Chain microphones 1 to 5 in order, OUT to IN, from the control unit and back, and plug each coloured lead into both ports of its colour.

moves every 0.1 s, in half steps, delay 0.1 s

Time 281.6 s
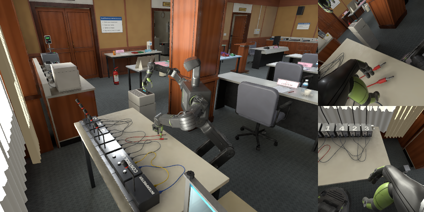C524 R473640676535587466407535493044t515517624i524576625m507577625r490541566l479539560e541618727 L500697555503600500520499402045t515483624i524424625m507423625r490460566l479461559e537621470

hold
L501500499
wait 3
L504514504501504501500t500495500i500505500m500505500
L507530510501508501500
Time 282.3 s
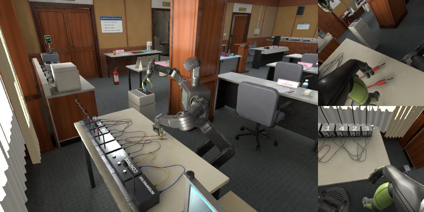C524 R473640676535587466407535493044t515517624i524576625m507577625r490541566l479539560e541618727 L501698556503600500519500402045t515483624i524424625m507423625r490460566l479461559e536622471

L508536509501508501500i500505500m500505500
L507532504500506500500t500496500i500505500m500505500e489528506
L504522501i500505500m500505500e496528501
L501512499t500497500i500505500m500505500e500520500
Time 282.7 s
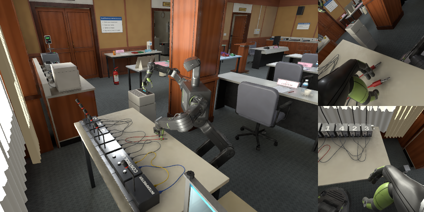C524 R473640676535587466407535493044t515517624i524576625m507577625r490541566l479539560e541618727 L502705558503600501514500401033t515478624i524430625m507430625r490460566l479461559e533626472

L500504497t500496500i500505500m500505500
L501502499t500496500i500505500m500505500
Lt500496500i500505500m500505500
Lt500496500i500505500m500505500
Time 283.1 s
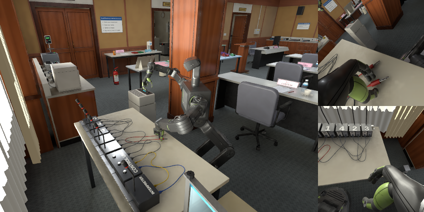C524 R473640676535587466407535493044t515517624i524576625m507577625r490541566l479539560e541618727 L502707558503600501514500401022t515474624i524437625m507437625r490460566l479461559e533628472

Lt500495500i500505500m500505500
Lt500495500i500505500m500505500
Lt500494500i500506500m500505500
Lt500494500i500506500m500505500
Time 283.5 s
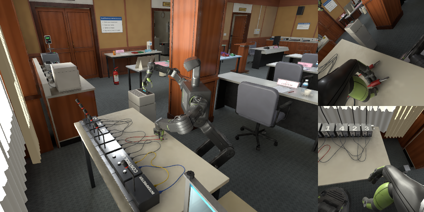C524 R473640676535587466407535493044t515517624i524576625m507577625r490541566l479539560e541618727 L502707558503600501514500401014t515471625i524443626m507442625r490460566l479461559e533628472

Li500506500m500505500
Lt500493498i499503499m500501499
Lt501486495i498505497m499503497r500500498l500499498
Lt502480493i497508496m499506496r500500497l501500497
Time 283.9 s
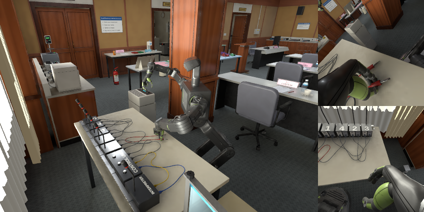C524 R473640676535587466407535493044t515517624i524576625m507577625r490541566l479539560e541618727 L502707559503600501514500401009t515470625i525446627m507446626r490460566l479461559e533628472

L501498496i498508495m499507496l501500497
L503480483t502481494i497511495m499509496r500500497l501500497
L503460469500504500500r500500497
L505446451500522500500r500500497l500500498
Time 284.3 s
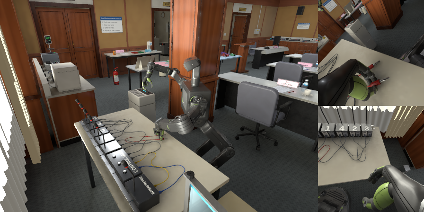C524 R473640676535587466407535493044t515517624i524576625m507577625r490541566l479539560e541618727 L502706557503600501514500401007t515468624i524445626m506445625r490460563l479461556e534628471

L506444438500544500500m500508497r500500497l500500498
L508452431501560499500
L508464425501568499500r500499497l500499498
L506478421501570499500
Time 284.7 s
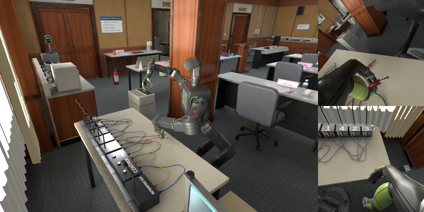C524 R474640676535587466407535493044t515517624i524576625m507577625r490541566l479539560e541618727 L503694543503600500480500402007t515468624i524445626m506446625r491460559l479461553e544626467

L506488418500568500500
L508496417499568499500t502482494m500508496r499499499l500499499
L509498418499568499500e486494506
L508500417497570500500e490488504
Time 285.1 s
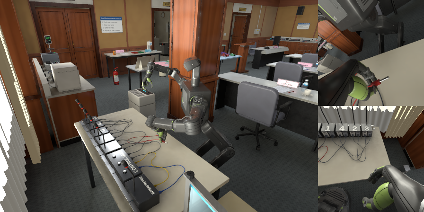C524 R473640675535587466407535493044t515517624i524576625m507577625r490541566l479539560e541618727 L504692527502600499440501420007t515468624i524445626m506446625r490459557l479459552e544626467

L508500417497568500500r500499499l500499499
L508500417497568500500
L508498417499570501500
L508500417497568500500
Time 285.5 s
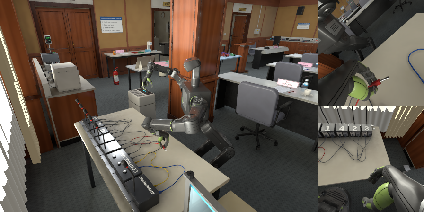C524 R473640676535587466407535493044t515517624i524576625m507577625r490541566l479539560e541618727 L506692509501600498408500460007t515468624i524446626m507446625r490458556l478458551e543625468

L508500414497568500500
L508500417497568500500
L508502417497568500500
L505504417499568501500e535498490
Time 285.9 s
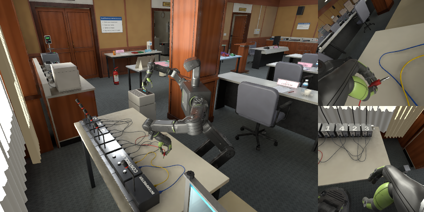C524 R473640675535587466407535493044t515517624i524576625m507577625r490541566l479539560e541618727 L507692492499600498400499509007t515468624i524446626m507446625r490458556l478458551e547626466

L502508417499568501500
L498514418497570503500
L492522421497564503500
L486528424499546501500
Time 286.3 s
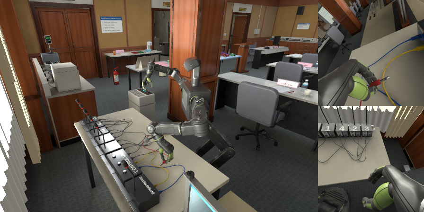C524 R473640675535587466407535493044t515517624i524576625m507577625r490541566l479539560e541618727 L508694474497600499417499556007t515468624i524446626m507446625r490458556l478458551e556627464

L485532431497524500500
L483528446497510500500
L486522463
L493510482t501484496i498509497m499507497r500499500
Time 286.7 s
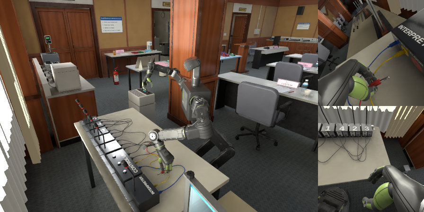C524 R474640675535587466407535493044t515517624i524576625m507577625r490541566l479539560e541618727 L505700459497600499432499573007t515468624i524445626m507446625r490458556l478458551e560629463

Lt501486496m499506497
Lt501487496i499508497
L500498500499500501500
L499498499
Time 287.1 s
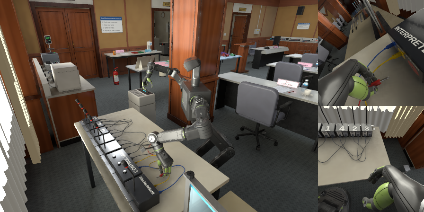C524 R473640675535587466407535493044t515517624i524576625m507577625r490541566l479539560e541618727 L504702457497600498432499573008t515469625i524446626m506446625r490457556l478458551e559629464

L484494493500502500500
L469490483500504500500
L459490476
L456492473497504500500
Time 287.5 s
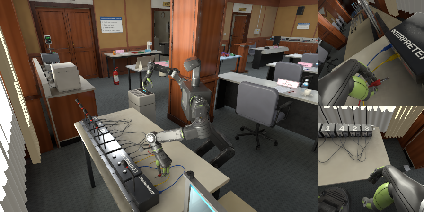C524 R473640675535587466407535493044t515517624i524576625m507577625r490541566l479539560e541618727 L499701454497600498433499574008t515469625i525446626m506446625r490457556l478458551e554628464

L462494476
L469496480
L482498487
L490498493
